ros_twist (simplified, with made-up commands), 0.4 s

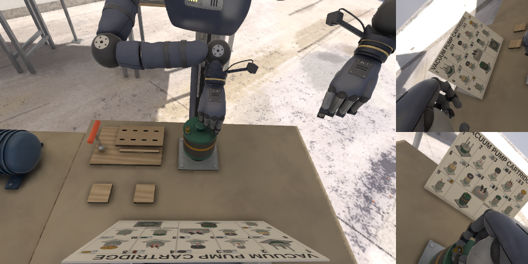R 408 120 998, 3 1 -100, 98 17 3, 1, tips 15 35 124, 17 57 125, 7 45 63, -10 43 56, -22 42 51. L 418 370 1150, 1 0 -100, -91 42 -1, 15, tips 17 -26 106, 17 -68 108, 7 -44 74, -10 -40 66, -21 -39 59. Base. Camera 865 144 1490, -65 -11 -75, -23 97 6

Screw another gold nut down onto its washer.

right_twist: {linear: {x: -0.003, y: -0.001, z: 0.000}, angular: {x: 0.01, y: 0.01, z: -1.31}}
right_gripper: {position: 0.000}
right_thumb: {thumb_x: 0.000, thumb_y: 0.000, thumb_z: 0.000}
right_index: {index_x: 0.000, index_y: 0.000, index_z: 0.000}
right_middle: {middle_x: 0.000, middle_y: 0.000, middle_z: 0.000}
right_ring: {ring_x: 0.000, ring_y: 0.000, ring_z: 0.000}
right_little: {little_x: 0.000, little_y: 0.000, little_z: 0.000}
left_twist: {linear: {x: 0.000, y: 0.000, z: 0.000}, angular: {x: 0.00, y: 0.00, z: 0.00}}
left_gripper: {position: 0.015}
left_thumb: {thumb_x: 0.000, thumb_y: 0.000, thumb_z: 0.000}
left_index: {index_x: 0.000, index_y: 0.000, index_z: 0.000}
left_middle: {middle_x: 0.000, middle_y: 0.000, middle_z: 0.000}
left_ring: {ring_x: 0.000, ring_y: 0.000, ring_z: 0.000}
left_little: {little_x: 0.000, little_y: 0.000, little_z: 0.000}
cmd_vel: {linear: {x: 0.000, y: 0.000}, angular: {z: 0.000}}
